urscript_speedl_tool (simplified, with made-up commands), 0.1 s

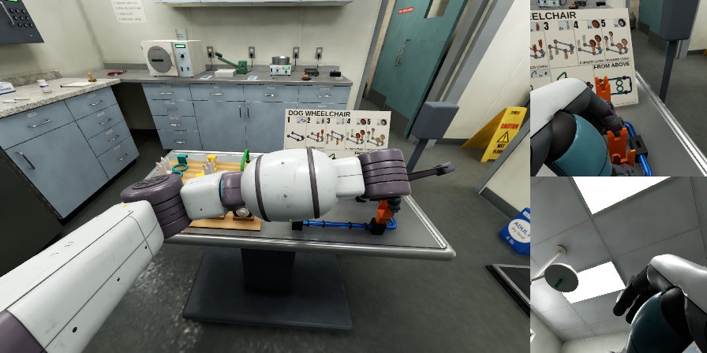R 579 202 307, -78 -13 61, 16 -99 -1, 50, tips 22 23 153, 30 93 155, 6 93 155. L 349 381 409, 52 85 2, -5 5 -100, 29, tips 24 -34 152, 35 -84 155, 10 -84 153. Base. Head 3 36. Camera 512, 0 58 81, 100 0 0

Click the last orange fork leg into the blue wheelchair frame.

right: speedl(in_tool([0.000, 0.000, 0.000, 0.00, 0.00, 0.00]), a=5)
right: rq_move(146)
right: set_thumb([0.000, 0.000, 0.000])
right: set_index([0.000, 0.000, 0.000])
right: set_middle([0.000, 0.000, 0.000])
left: speedl(in_tool([0.022, 0.003, -0.048, 0.03, 0.05, 0.03]), a=5)
left: rq_move(220)
left: set_thumb([-0.005, 0.131, 0.040])
left: set_index([0.011, -0.076, 0.020])
left: set_middle([0.005, -0.066, 0.021])
set_base([0.000, 0.000, 0.00])
set_head([0.00, 0.00])
